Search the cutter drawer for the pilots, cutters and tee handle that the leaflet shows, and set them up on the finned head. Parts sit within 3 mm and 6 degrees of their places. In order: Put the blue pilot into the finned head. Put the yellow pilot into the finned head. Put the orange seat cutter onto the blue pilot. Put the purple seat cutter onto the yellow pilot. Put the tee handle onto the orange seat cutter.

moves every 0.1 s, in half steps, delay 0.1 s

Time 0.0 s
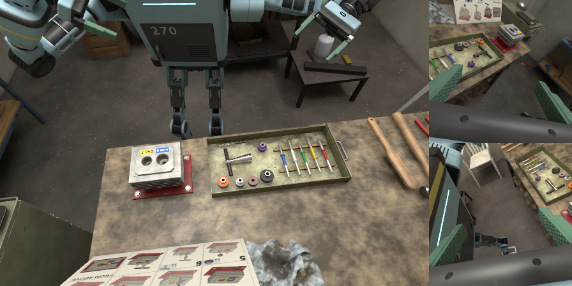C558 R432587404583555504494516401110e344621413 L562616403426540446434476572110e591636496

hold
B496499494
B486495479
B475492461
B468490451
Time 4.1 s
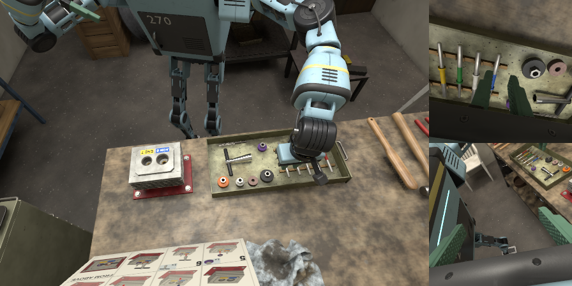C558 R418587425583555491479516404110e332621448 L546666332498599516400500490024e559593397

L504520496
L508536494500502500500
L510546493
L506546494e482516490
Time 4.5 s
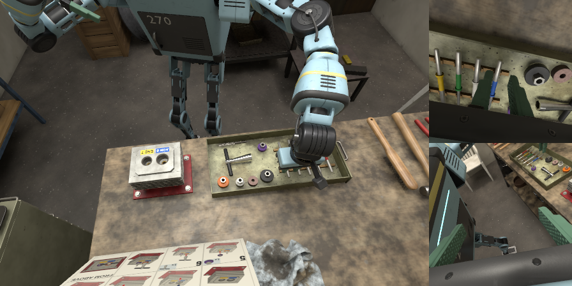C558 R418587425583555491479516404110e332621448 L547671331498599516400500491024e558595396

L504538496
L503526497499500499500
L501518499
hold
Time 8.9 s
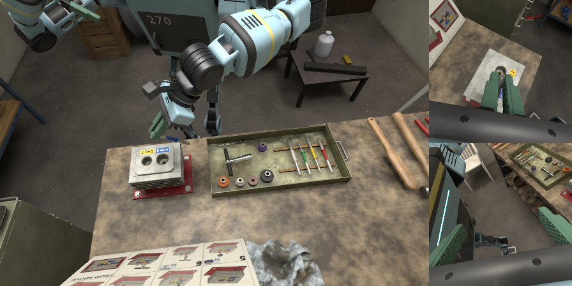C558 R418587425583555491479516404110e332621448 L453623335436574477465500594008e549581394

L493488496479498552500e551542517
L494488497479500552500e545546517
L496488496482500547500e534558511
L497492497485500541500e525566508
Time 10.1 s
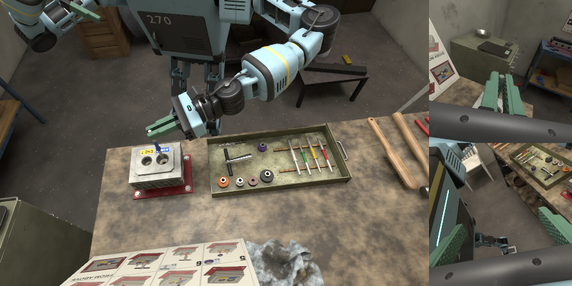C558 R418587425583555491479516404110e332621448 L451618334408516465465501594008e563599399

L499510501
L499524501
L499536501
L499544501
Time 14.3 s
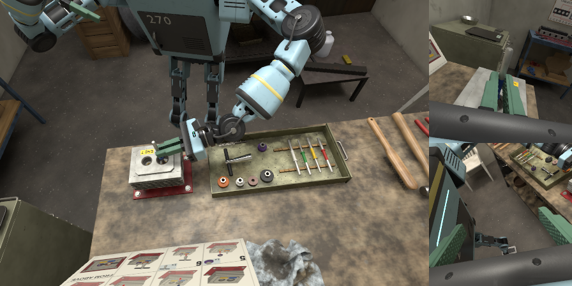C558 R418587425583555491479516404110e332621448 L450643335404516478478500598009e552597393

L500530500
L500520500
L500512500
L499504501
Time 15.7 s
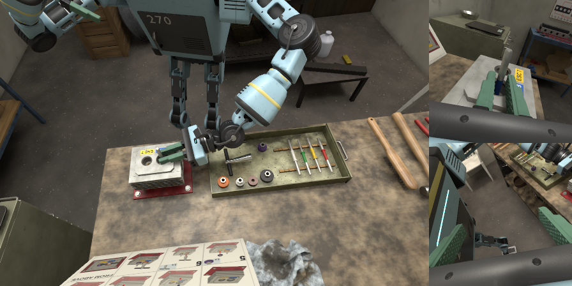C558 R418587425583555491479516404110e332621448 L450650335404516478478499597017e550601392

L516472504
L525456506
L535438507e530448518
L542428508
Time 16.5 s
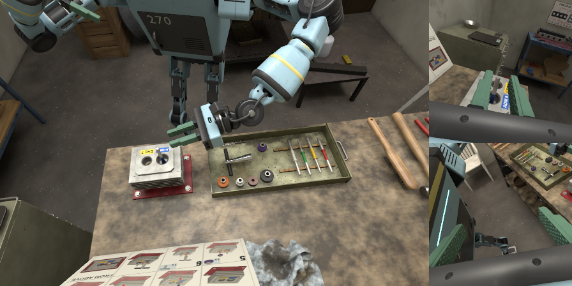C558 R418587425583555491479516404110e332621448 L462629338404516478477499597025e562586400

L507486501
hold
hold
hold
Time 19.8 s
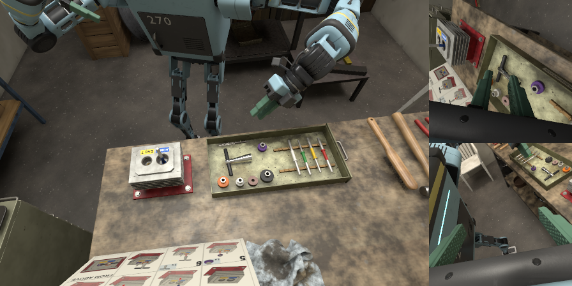C558 R418587425583555491479516404110e332621447 L523647366435573478571569515025e597605444

L568524491472500466500
L569522490472500466500
L568518488474498466500
L565514488476496468500e499538533
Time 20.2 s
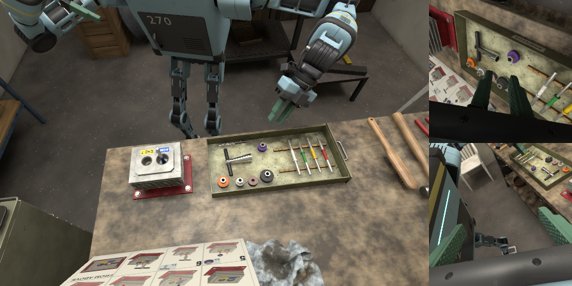C558 R418587425583555491479516404110e332621448 L538652363454580462586551501025e598613452

L564510490477494469500e494542528
L561506490479494470500e494538528
L559502491481492470500e494534525
L554500494484492473500e493534521
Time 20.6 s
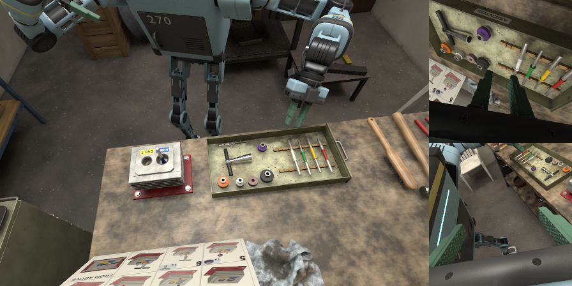C558 R418587425583555491479516404110e332621448 L552653361474580446595530498025e597622459

L549498496484492476500e492532520
L547496496486492477500e492528520
L542494497487490479500e492526517
L535494498489490483500e492522511
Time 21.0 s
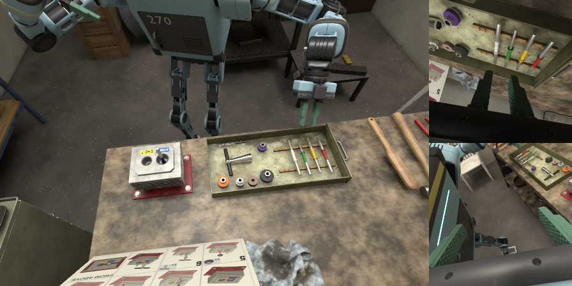C558 R418587425583555491479515404110e332621448 L562652359491576436599513502025e596628464

L531496500491492486500e493520513
L528494500493494487500e493518510
L523496500494496489500e494514509
L516498501496496493500e496510504
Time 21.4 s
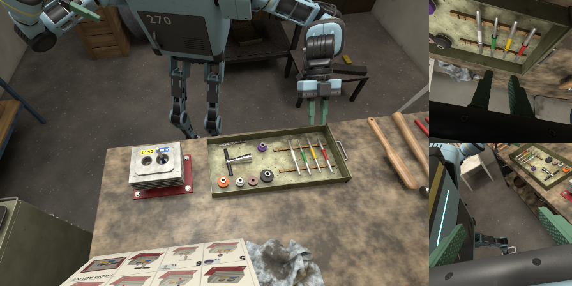C558 R418587425583555491479516404110e332621448 L569651359503572431600503507025e594633466

L510496501497496494500e499506504
hold
hold
hold
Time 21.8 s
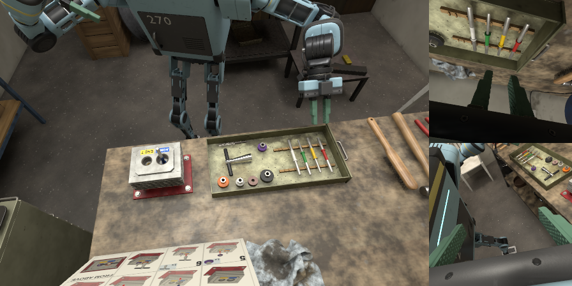C558 R418587425583555491479516404110e332621448 L571651359507571430600500509025e594634467

L500510500504500501500
L499522499507500501500
L499536499511500503500
L496546499514500503500
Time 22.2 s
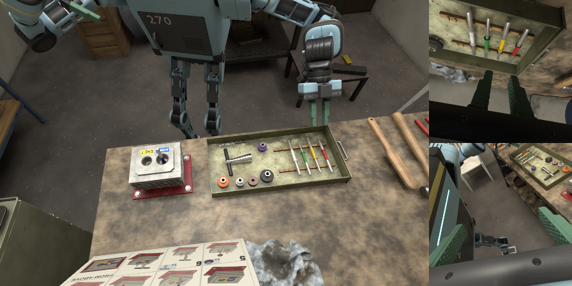C558 R418587425583555491479516404110e332621448 L570654359506573432600500509025e594634466

L496552499516500501500
L497550500514500500500
L497536500510500501500
L499522501
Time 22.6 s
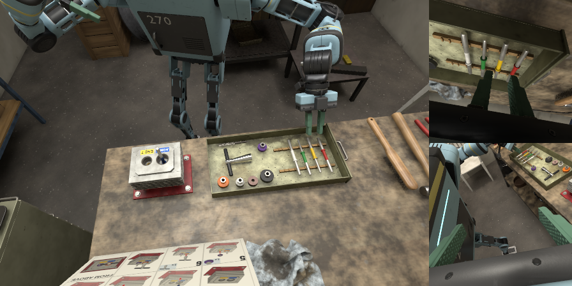C558 R418587425583555491479516404110e332621448 L570665359505580441600500509025e595631463

L500510500
hold
L500500500
hold
L500502500
L500508500
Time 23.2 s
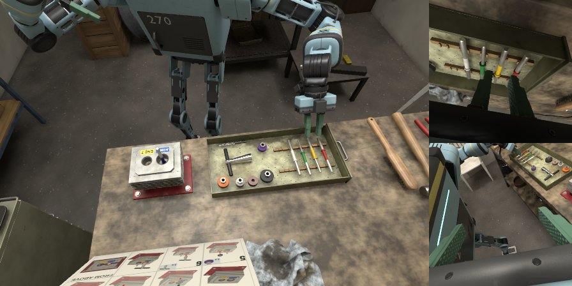C558 R418587425583555491479516404110e332621448 L570666359505581441600501509025e595631463

L499514501501500499500
L499526501
L499534501500498500500
L500538503500498500500
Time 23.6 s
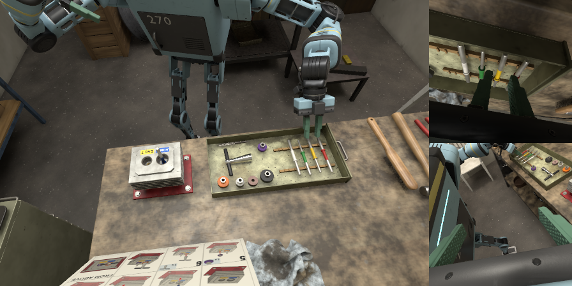C558 R418587425583555491479516404110e332621448 L569670359505581442600500509025e595631463

L499530501
L499522501
L500514500
hold
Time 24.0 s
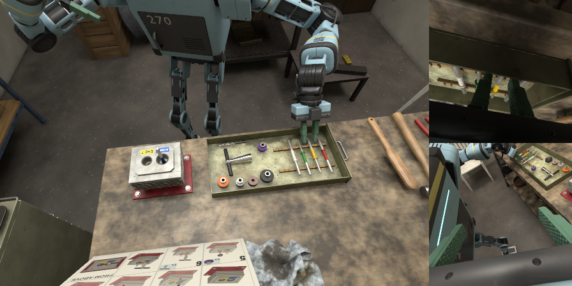C558 R418587425583555491479516404110e332621448 L569676359506581442600500510025e594633463

hold
hold
L500500500500500500475
hold
hold
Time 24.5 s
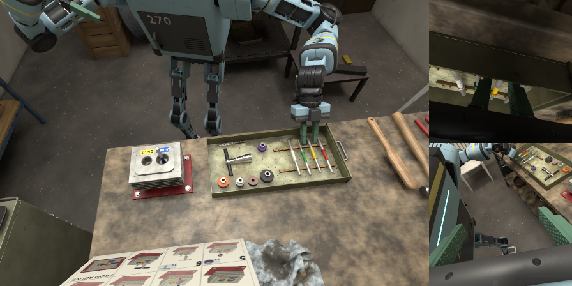C558 R418587425583555491479516404110e332621448 L569677359506581442600500510025e594633463

hold
hold
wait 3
L500494500
L499486501
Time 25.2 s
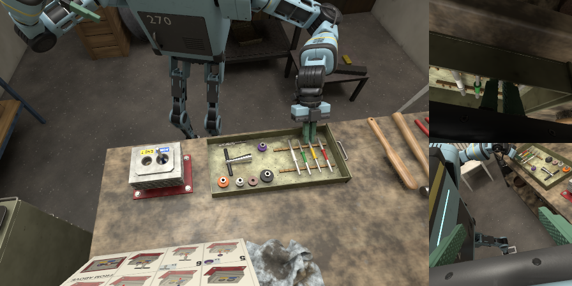C558 R418587425583555491479516404110e332621448 L569677359506581442600500510008e594633463

L496470501501498501500
L492458503501492507500
L477450506503484514500
L463448509503474523500
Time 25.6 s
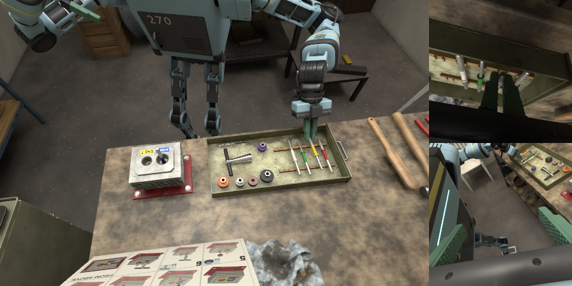C558 R418587425583555491479516404110e332621448 L568671360505582442599502512008e595632463

L443450512504462530500
L425456513507454538500e497498460
L410458509506450542500e496488448
L405458502506454540500e498470439
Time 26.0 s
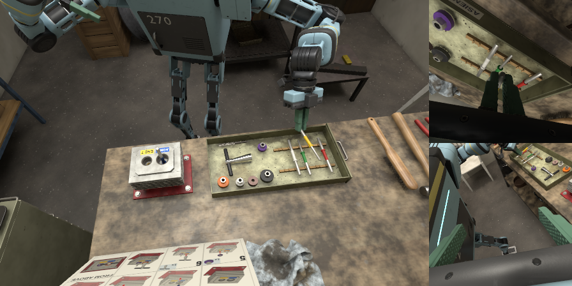C558 R418587425583555491479516404110e332621448 L557661363502585447590522538008e594631457

L422464499504464530500
L443474497503474523500
L452480497501480518500e504448465
L453478496501482516500
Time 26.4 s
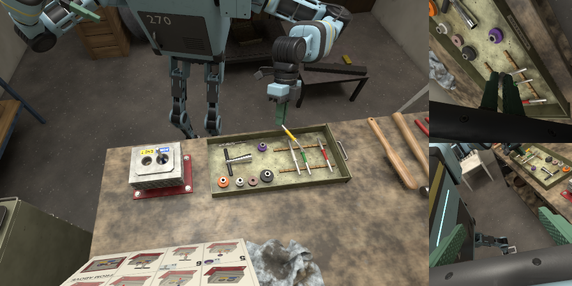C558 R418587425583555491479516404110e332621448 L540654363496586450569539561008e594624446

L456480496501482516500e494468466
L458478495501482516500e481524465
L455482495503484514500e470560459
L455484495503486514500e463560455
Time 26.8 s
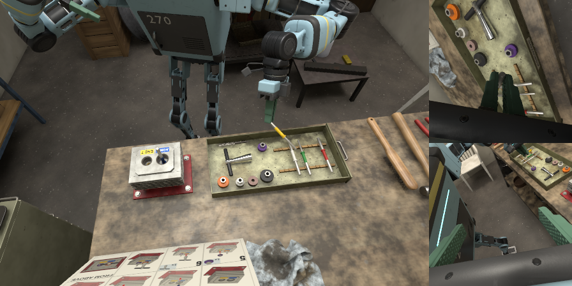C558 R418587425583555490479515404110e332621448 L531649362493586450555545571008e593618438

L452478492500484514500e460550455
L433474490503476520500e440556435
L409462486504470527500e423544415
L398458481506466528500e425514408
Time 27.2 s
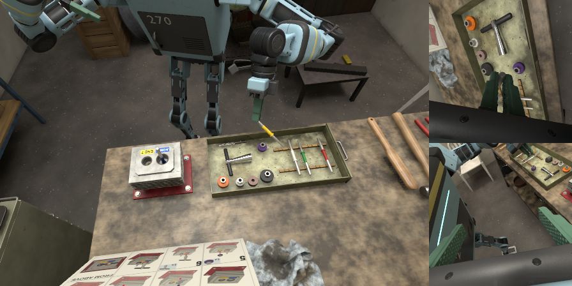C558 R418587425583556491479515404110e332621448 L519644361489586451538550578008e583631427

L397456479504464530500e430484414
L397456479504464530500e435470421
L399456476504464530500e436464431
L397458474503464531500e433460434
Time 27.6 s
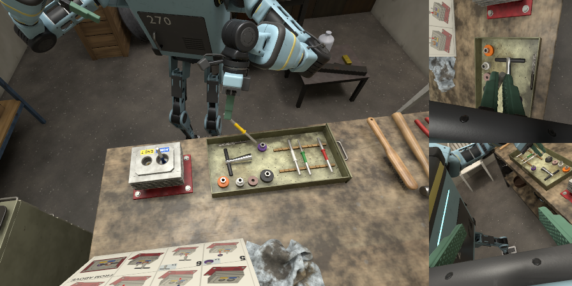C558 R418587425583555491479516404110e332621448 L498635357483585451505551586008e568630408

L397460471503462531500e425472442
L398466469504460533500e419476448
L399464465503460534500e418480455
L401472464504458535500
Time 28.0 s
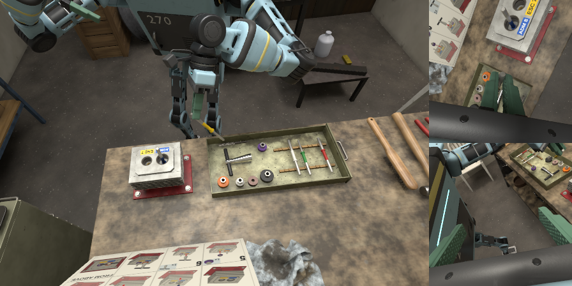C558 R418587425583555491479515404110e332621448 L475626351478583448470545584008e551623395

L399476459506454540500
L404482455506450542500
L415492452506448542500
L431498456503450540500
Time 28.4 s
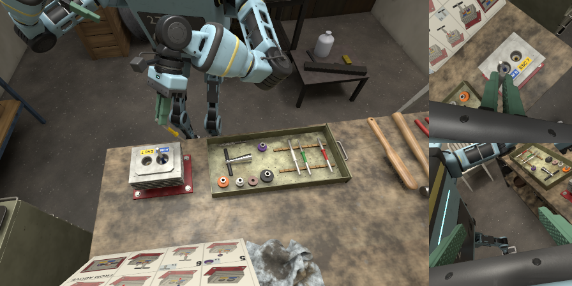C558 R418587425583555491479516404110e332621447 L454621343473578444433527570008e531622389

L448504462503458534500
L466506472503470525500e473502502
L482506482503480517500e493492499
L496502490500490508500
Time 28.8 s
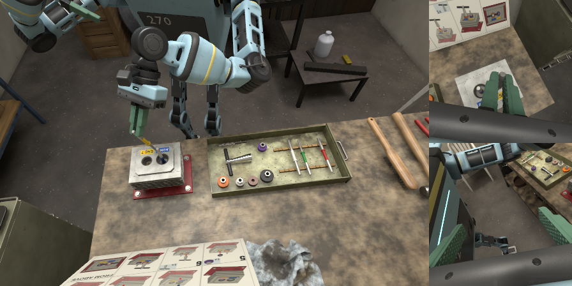C558 R418587425583555491479516404110e332621448 L441621335472573438411504546008e519624388

hold
hold
L500500500
hold
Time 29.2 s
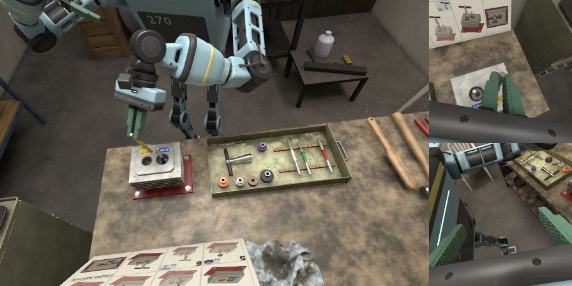C558 R418587425583555491479516404110e332621448 L441622334471572437409501542008e519623388

L499500499494500503500
L499500496489500506500
L500504494483500509500
L499508493479500510500
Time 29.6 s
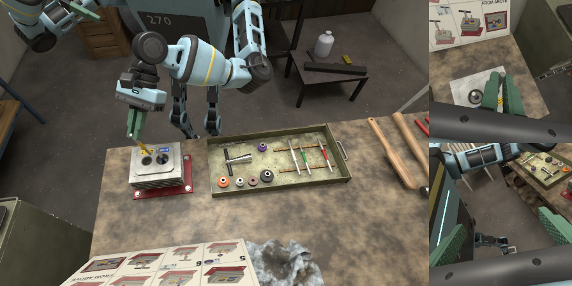C558 R418587425583555491479516404110e332621448 L440622333469568433409501542008e520625388

L497520494482498510500
L499530499489500506500
L500530500
L500524500
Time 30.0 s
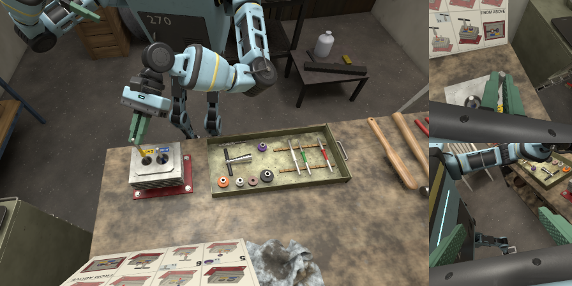C558 R418587425583555491479516404110e332621448 L440627332466558426409500542008e524631391

L500518500
L500512500
hold
hold
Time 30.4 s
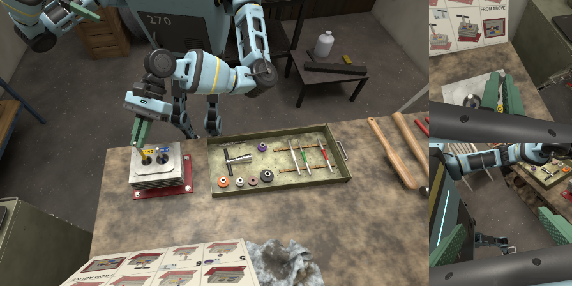C558 R418587425583555491479516404110e332621448 L440630332465558426409500542008e525633392

hold
L501508501
L500518503
L500532503
L500542503
